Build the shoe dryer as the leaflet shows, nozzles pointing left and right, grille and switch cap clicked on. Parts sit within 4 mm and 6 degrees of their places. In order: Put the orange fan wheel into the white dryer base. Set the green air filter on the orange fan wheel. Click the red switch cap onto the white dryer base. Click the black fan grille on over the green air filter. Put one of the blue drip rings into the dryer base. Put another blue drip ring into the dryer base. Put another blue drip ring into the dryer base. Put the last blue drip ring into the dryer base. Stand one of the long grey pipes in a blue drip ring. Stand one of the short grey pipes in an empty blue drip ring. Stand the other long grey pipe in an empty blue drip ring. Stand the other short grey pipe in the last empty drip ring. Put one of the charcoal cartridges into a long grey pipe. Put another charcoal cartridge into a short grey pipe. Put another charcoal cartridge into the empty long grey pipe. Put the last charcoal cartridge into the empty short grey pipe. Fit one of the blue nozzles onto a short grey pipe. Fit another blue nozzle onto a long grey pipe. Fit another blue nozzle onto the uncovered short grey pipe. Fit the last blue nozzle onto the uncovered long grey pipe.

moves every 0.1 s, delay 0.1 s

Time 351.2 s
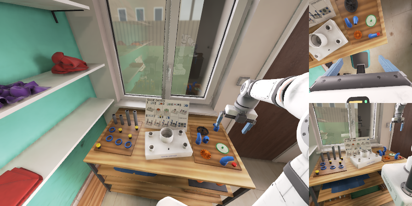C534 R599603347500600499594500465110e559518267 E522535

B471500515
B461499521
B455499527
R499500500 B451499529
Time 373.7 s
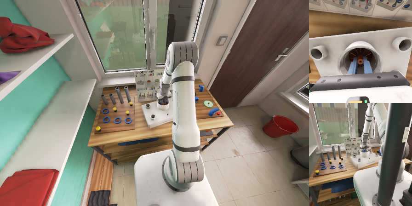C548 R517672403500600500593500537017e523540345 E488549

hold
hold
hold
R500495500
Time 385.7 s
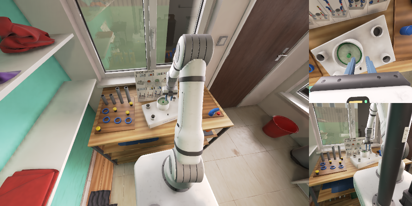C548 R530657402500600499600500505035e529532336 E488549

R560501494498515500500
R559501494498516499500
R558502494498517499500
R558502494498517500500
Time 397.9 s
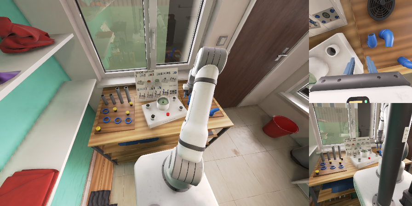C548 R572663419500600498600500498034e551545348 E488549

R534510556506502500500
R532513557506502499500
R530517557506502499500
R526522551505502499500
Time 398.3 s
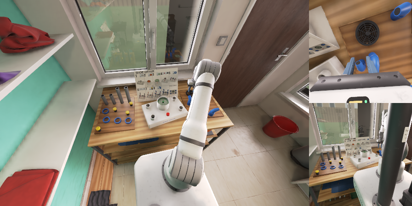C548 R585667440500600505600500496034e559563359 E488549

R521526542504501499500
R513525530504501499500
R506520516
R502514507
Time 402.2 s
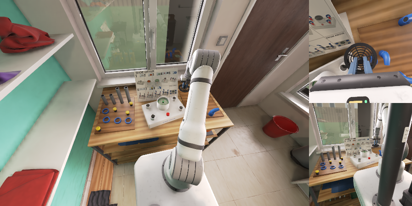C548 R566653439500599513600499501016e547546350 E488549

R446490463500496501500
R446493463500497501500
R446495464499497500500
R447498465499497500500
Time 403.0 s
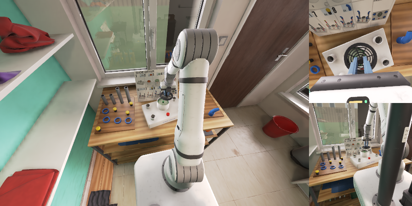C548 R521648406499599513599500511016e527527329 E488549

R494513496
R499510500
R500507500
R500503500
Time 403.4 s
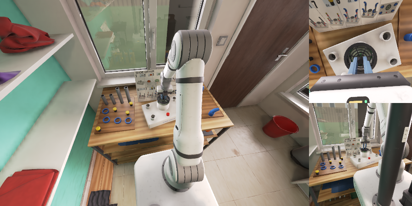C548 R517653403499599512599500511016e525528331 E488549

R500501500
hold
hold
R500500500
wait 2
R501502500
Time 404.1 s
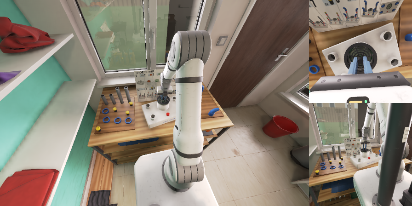C548 R516655403499599512599500511016e525529332 E488549

R501505500
R500506500
R500506500
R500505500
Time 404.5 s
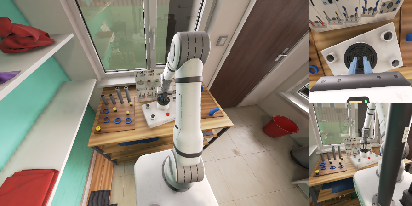C548 R517657403499599512599500511016e525530333 E488549

R500505500
R500505500
R500506500
R500506500
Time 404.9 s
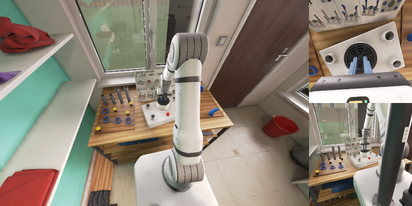C548 R517659403499599512599500511016e524531334 E488549

R500508500
R500510500
R500511500
R500512500500500500500
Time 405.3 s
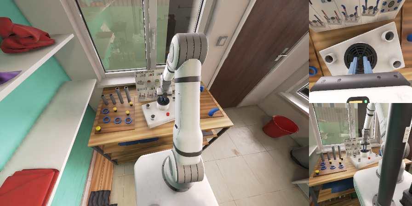C548 R516659404499599512599500512017e524531335 E488549

hold
R500510500
R500508500
R500506500
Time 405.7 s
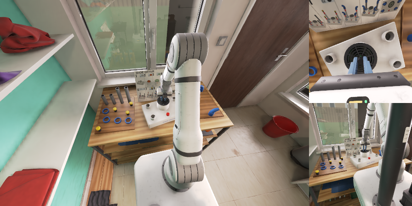C548 R516659404499599513599500512016e524531335 E488549

R500503500
R500501500
R500499500
R500498500
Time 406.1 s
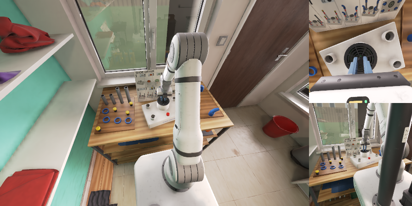C548 R517659403499599513599500512016e524531334 E488549

hold
hold
R500500500500500500500
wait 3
R500500500500500500514
hold
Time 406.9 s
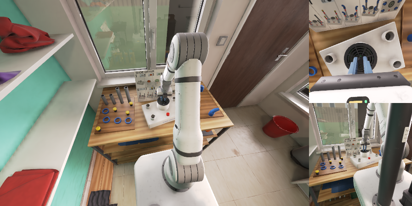C548 R517659403499599513599500512016e524531334 E488549

hold
hold
R500497499
R500490499
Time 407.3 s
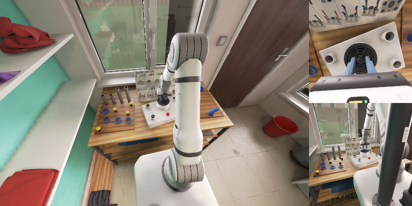C548 R517659403499599513599500512030e524531334 E488549

R499483499
R493481497
R483484493499499500512
R467491487499496500500
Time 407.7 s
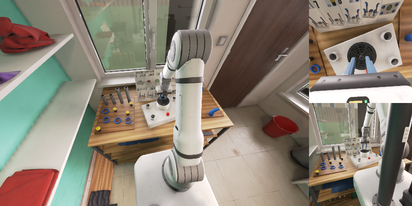C548 R514652402499599513599500512030e524528330 E488549

R454497482498493500524
R447502478498490500500
R445506477498488500526
R446511478497486500500
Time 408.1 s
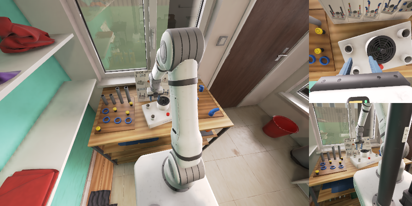C548 R495652394498599510597500523055e517526326 E488549

R447517479497486499520
R449523480497486499500
R451527480497485500500
R454530481497485500500
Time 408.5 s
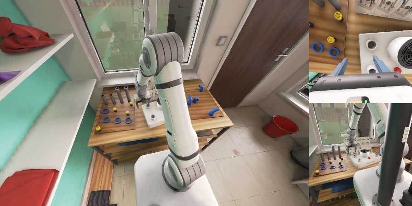C548 R473660384498600506590499543079e505529326 E488549

R455533482498486499500
R456536482498487499500
R458536483498487499500
R463532485498489500500
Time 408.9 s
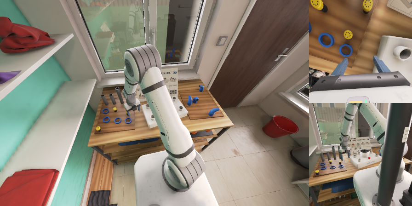C548 R455674376500600502580499560079e491538330 E488549

R470526487499493500500
R480518491500496500500
R488511495500497500500
R493505498
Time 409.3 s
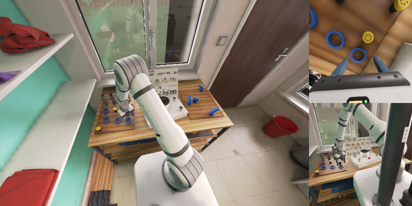C548 R443684371501600501573499568079e479547332 E488549

R497502499
R499501499
hold
hold
R500509500
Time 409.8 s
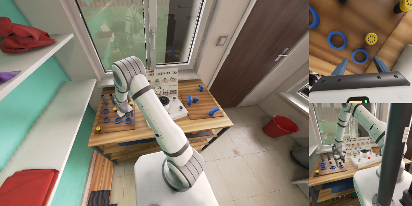C548 R442685370500600501573499569079e478549332 E488549

R500517501
R500517501
R500511501
R501505500
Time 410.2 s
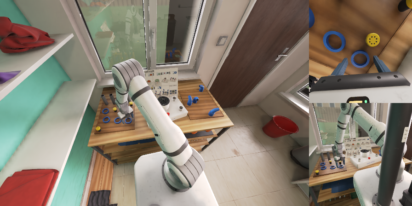C548 R442691370500600500573500569079e476552334 E488549

hold
hold
R500499500500500500467
hold
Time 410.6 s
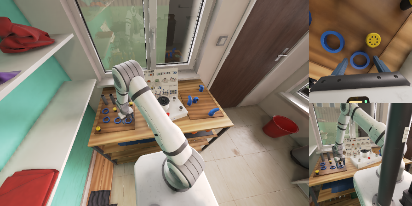C548 R442692370500600501573500569079e475553335 E488549

hold
hold
R500500499
hold
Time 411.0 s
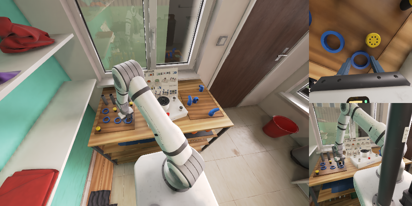C548 R442692370500600500573500569057e475553335 E488549

hold
hold
R500493500
R501484501
R509477504
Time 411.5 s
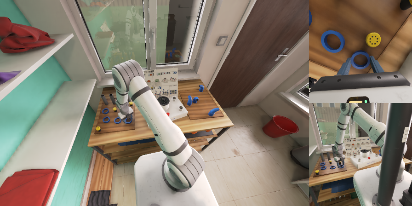C548 R442691370500600500573500569057e476552334 E488549

R519474508
R532470515
R542466520
R548466523500501500500
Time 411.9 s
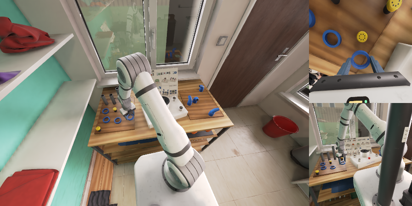C548 R450680374500600501573500569057e484544333 E488549

R549466524
R551468524
R551469524500501499500
R552472525
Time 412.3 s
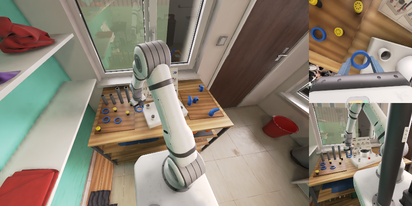C548 R467667383499600500573500568057e500535332 E488549

R553474526500501499500
R555477527
R556481527500501500500
R556485527
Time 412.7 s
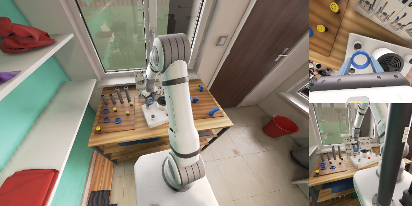C548 R492654396500600500574500567057e513531332 E488549

R557488527500501499500
R557491528500501499500
R557496528
R555503526500501499500
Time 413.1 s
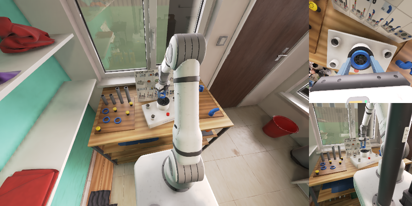C548 R516649409499600500575501566057e525532336 E488549

R550508524
R541516520
R532523516
R521528511501501500500
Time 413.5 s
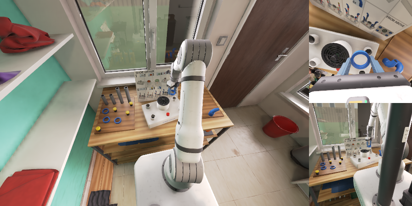C548 R537652419500600499576501565057e534538344 E488549

R512529506
R506525502
R502517501
R500510500
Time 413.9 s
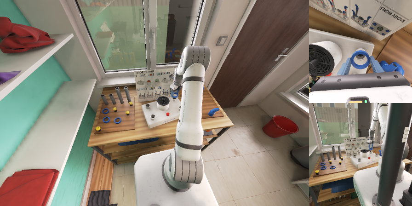C548 R544664423499600500576500565057e538546351 E488549

R499506500
R499504500
R500502500
hold
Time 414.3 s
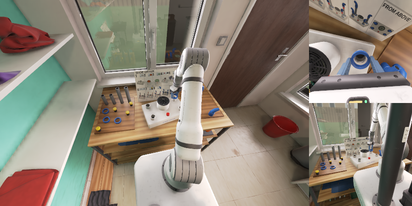C548 R543667423500600500576500565057e538547352 E488549

hold
hold
R500501499
R500503499
R500505499
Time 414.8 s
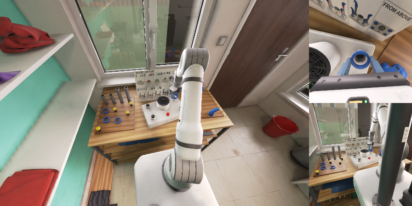C548 R544668423500600500576500565057e538547352 E488549

R500506499
R500506499
R500506499
R500506500
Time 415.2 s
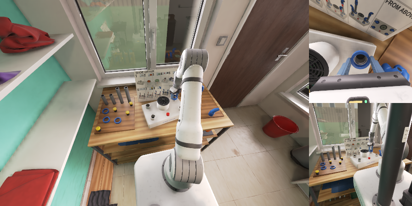C548 R544670422500600500576500565057e538548353 E488549

R500505500
R500505500
R500505500
R500506500
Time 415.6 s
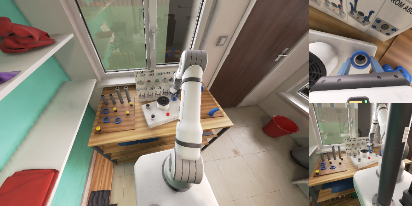C548 R544673422500600500576500565057e538550354 E488549

R500506500
R500505500
R500505500
R500505500
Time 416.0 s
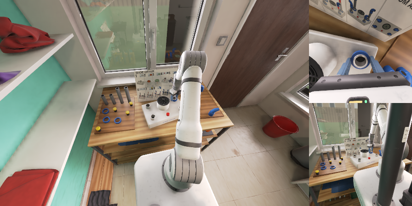C548 R544675422500600500576500565057e538551355 E488549

R500504499
R500502499
R500501499
R500501500
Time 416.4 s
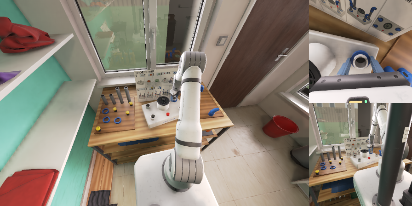C548 R544677422500600500576500565057e538552356 E488549

hold
hold
R500501500500500500514
hold
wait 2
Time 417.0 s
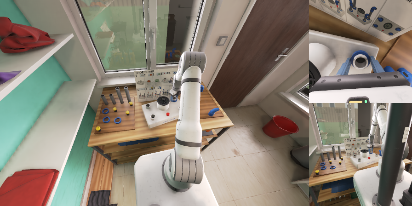C548 R544677422500600500576500565059e538552356 E488549

hold
R500499500
R500495500
R500488500
